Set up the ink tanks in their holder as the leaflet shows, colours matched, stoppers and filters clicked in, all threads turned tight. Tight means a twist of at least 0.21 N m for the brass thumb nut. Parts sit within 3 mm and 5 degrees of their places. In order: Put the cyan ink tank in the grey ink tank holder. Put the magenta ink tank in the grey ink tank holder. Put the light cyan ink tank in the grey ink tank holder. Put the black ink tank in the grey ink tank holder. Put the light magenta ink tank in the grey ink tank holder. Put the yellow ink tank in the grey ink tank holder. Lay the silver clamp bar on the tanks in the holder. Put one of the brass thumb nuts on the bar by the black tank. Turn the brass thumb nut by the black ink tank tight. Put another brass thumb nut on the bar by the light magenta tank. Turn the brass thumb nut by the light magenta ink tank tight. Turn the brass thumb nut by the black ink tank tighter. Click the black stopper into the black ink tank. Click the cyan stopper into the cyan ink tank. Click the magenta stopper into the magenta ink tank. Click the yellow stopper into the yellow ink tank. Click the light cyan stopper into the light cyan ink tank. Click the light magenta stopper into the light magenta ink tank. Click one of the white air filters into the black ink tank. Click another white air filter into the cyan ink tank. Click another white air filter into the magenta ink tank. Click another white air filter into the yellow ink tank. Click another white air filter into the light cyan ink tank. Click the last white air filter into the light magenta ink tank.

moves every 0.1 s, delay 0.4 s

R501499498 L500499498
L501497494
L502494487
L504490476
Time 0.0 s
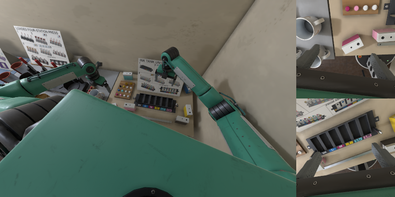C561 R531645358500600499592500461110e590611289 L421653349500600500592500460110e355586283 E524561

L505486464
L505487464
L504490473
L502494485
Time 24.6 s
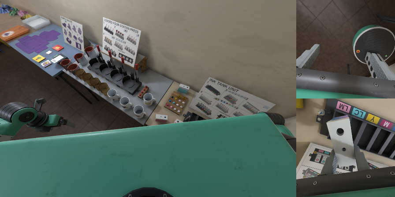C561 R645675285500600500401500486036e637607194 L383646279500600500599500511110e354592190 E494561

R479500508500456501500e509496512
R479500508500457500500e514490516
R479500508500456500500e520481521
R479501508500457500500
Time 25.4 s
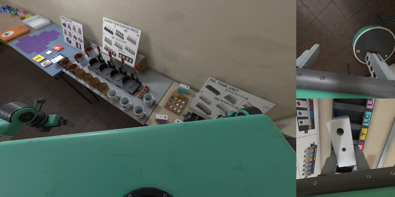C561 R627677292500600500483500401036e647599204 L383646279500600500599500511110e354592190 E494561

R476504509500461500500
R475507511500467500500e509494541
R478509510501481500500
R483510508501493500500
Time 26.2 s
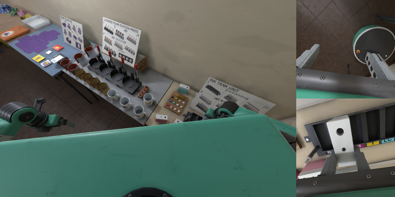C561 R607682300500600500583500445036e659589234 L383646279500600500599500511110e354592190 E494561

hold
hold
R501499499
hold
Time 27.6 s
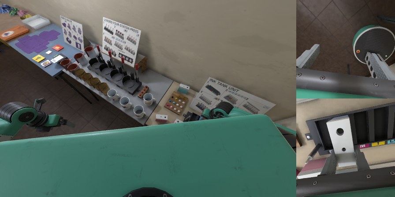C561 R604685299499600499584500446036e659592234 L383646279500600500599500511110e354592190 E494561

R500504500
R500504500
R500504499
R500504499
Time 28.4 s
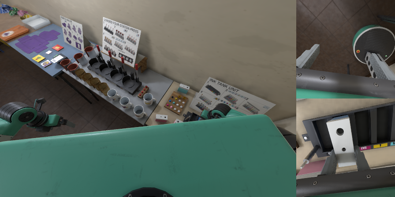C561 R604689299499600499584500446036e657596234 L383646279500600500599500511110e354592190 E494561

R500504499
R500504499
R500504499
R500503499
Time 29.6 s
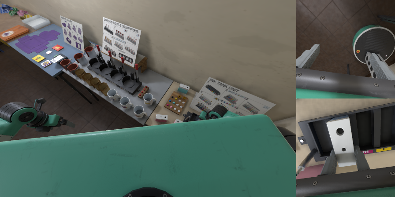C561 R604695300499600500584500446036e655600233 L383646279500600500599500511110e354592190 E494561

hold
hold
R500497499
R500490499
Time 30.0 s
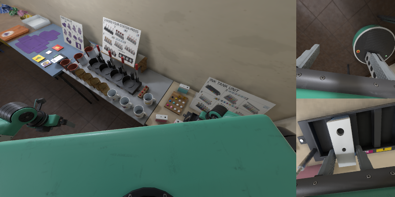C561 R604695299499600499585501447044e655600233 L383646279500600500599500511110e354592190 E494561

R501482499
R501469499e510475505
R501459499e513465507
R500464499
R500476499
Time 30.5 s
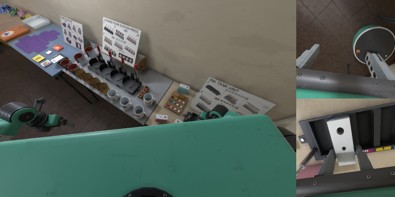C561 R604692299499600499585501447044e657596234 L383646279500600500599500511110e354592190 E494561

R500488499
hold
hold
hold
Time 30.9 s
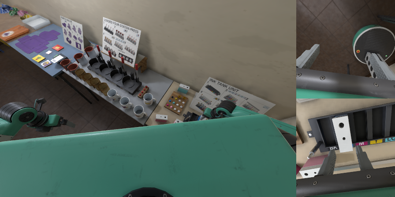C561 R604677299499600499585501447044e661583237 L383646279500600500599500511110e354592190 E494561

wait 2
R498500499500501500500
R494501497500503502500e496510495
R490502495500504504500e494516488
R485504494499505505500e492522485
R479504494499506507500e488528483
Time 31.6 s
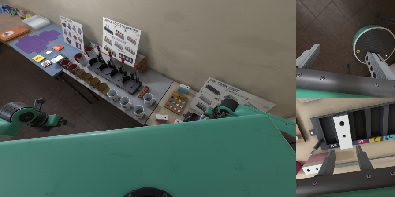C561 R604676299499600499585501447044e661583237 L383646279500600500599500511110e354592190 E494561

R473505494498507509500e485533481
R468505494498507510500e481538481
R463503496498507511500e476542481
R458501497498507512500e471544482
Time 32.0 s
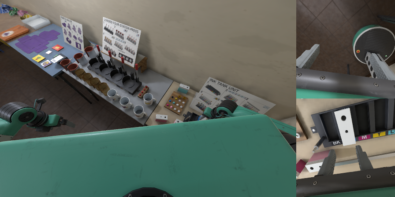C561 R599677298492600498581505441044e658592231 L383646279500600500599500511110e354592190 E494561

R453499498498507513500e467545484
R450497500498506514500e463545487
R449494502498505515500e461543490
R449491504499504515500e459540494
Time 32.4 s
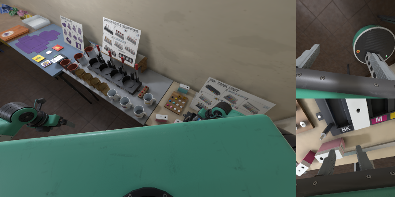C561 R584679296477597496572515432044e648610223 L383646279500600500599500511110e354592190 E494561

R450488505499503514500e458537497
R453486505499502513500e459532500
R458485505500501512500e463527501
R464485505500500511500e466522502
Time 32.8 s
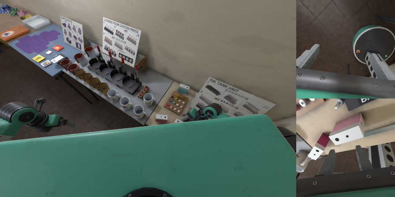C561 R562678296456590496561527426044e631629218 L383646279500600500599500511110e354592190 E494561

R470486504500500509500e471518503
R478489503500500507500e478513502
R486492501500500505500e485508502
R494496500
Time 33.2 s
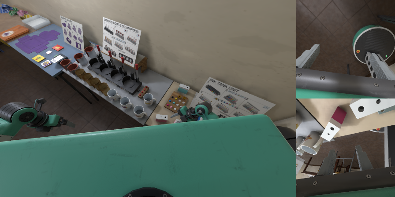C561 R542672299440580497553537424044e614642218 L383646279500600500599500511110e355592190 E494561

hold
hold
hold
R501499499
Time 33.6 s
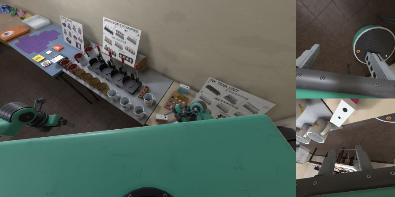C561 R534668300433574496550541424044e608646219 L383646279500600500599500511110e355592190 E494561

hold
R502499499
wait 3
B499499497
B498498490
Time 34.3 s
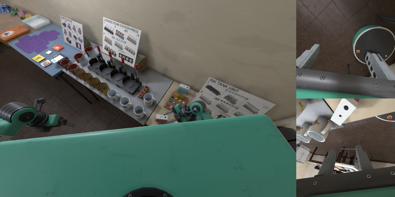C561 R534667300433574496550541424044e608646219 L383646279500600500599500511110e355592190 E494561

B497497481
B495495473
B494493465
B492491457
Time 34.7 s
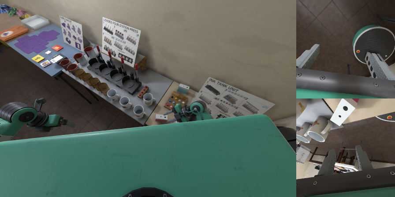C561 R534667300433574496550541424044e608646219 L383647279501600500599499511110e355592190 E494561

B491490450
B489489444
B488488438
B487488433
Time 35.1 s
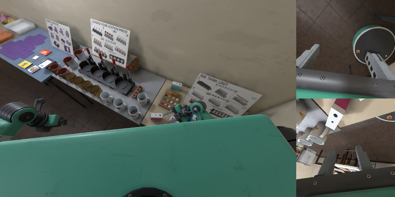C561 R534667300433574496550541424044e608645219 L383646279501600500599499511110e355592190 E494561

B487487429
B486486424
B485485422
B484485419
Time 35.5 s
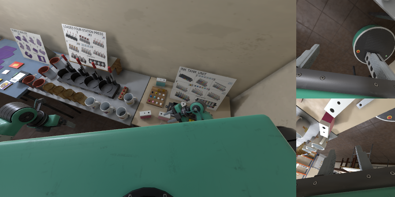C561 R534667300433574496550541424044e608646219 L383646279500600500599500511110e354592190 E494561

B485485420
B484485418
B484485419
B485485421
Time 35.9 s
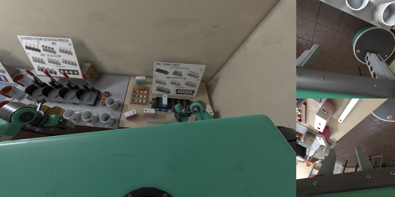C561 R534667300433574496550541424044e608645219 L383646279500600500599500511110e354592190 E494561

B486486424
B486486427
B487487432
B488488437
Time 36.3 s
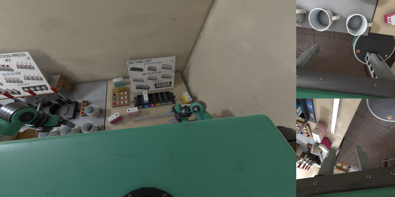C561 R534667300433574496550541424044e608646219 L383646279500600500599500511110e354592190 E494561

B489489442
B491490449
B492492457
B493493464
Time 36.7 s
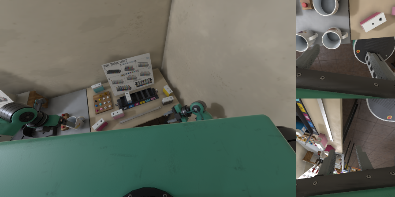C561 R534667300433574496550541424044e607646219 L383646279500600500599500511110e354592190 E494561

B495495473
B497496480
B498498489
hold
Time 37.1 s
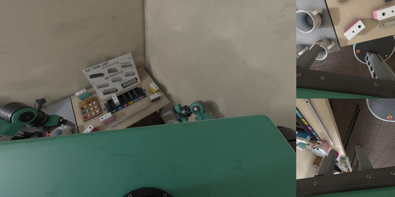C561 R534667300433574496550541424044e607646219 L383646279500600500599500511110e354592190 E494561

hold
L501495499500503500500
L502493498500508500460
L504505497500518500460
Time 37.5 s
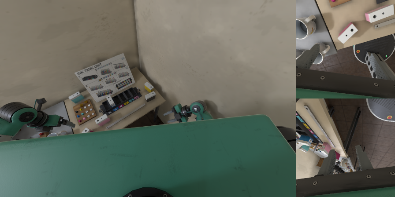C561 R534667300433574496550541424044e607646219 L383646279500600500599500511110e354592190 E494561

L506523496500528500460
L506542496500531500476
L506556496500529501500
L505562497500521500500
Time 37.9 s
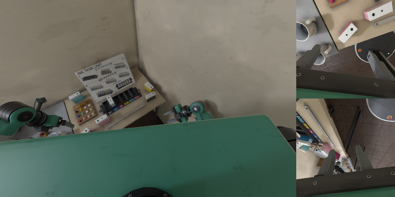C561 R534667300433574496550541424044e608646219 L384646279501600500600499496085e354591190 E494561

L504560499500513500500
L503547499501506500500
L503530499501502500500
L502513499
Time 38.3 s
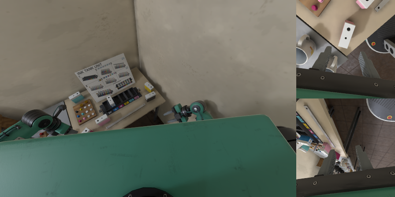C561 R534667300433574496550541424044e608646219 L386669277500600499590500457061e351588196 E494561

L501503499
hold
hold
hold
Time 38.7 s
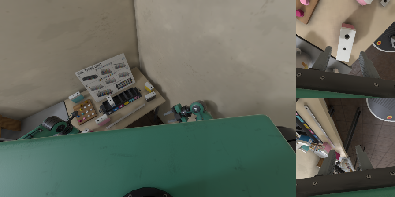C561 R534667300433574496550541424044e608646219 L386684277500600500587500452061e353595198 E494561

hold
L501499500
L500499500
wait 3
L501506499
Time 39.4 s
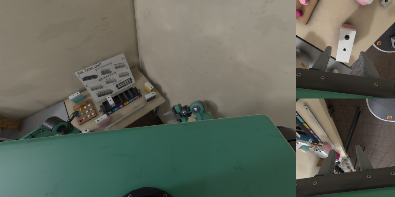C561 R534667300433574496550541424044e608646219 L386684277500600500588500452061e353595198 E494561

L501514499
L501520499
L501522499
L501520499
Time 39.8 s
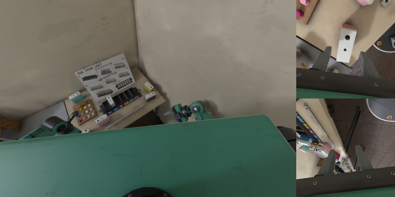C561 R534667300433574496550541424044e608646219 L386685277500600500588500452061e353596198 E494561

L501515499
L501508499
hold
L501499499
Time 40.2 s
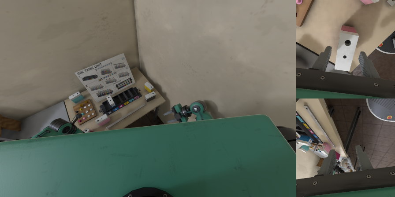C561 R534667300433574496550541424044e608646219 L386695277500600500588500452061e357603198 E494561

hold
L501499499500500500460
L501499499500500500460
L501499499500500500460
L501499499500500500463
L501497499
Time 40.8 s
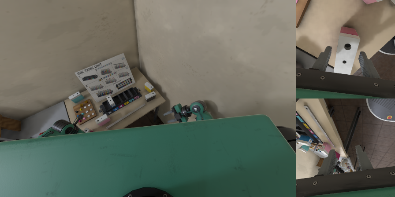C561 R534667300433574496550541424044e608646219 L386697277500600500588500452061e357605198 E494561

L501488499
L501475501
L505457505501498500500
L511445509500495500500
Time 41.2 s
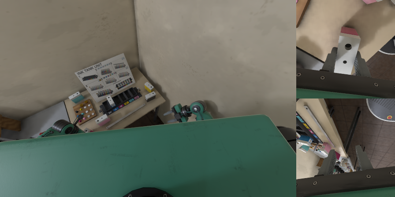C561 R534667300433574496550541424044e608646219 L386697277500600500588500452036e357604198 E494561

L524449520500489500500
L535461531500484500500
L540476538500482500500
L541488541500482500500e531563540
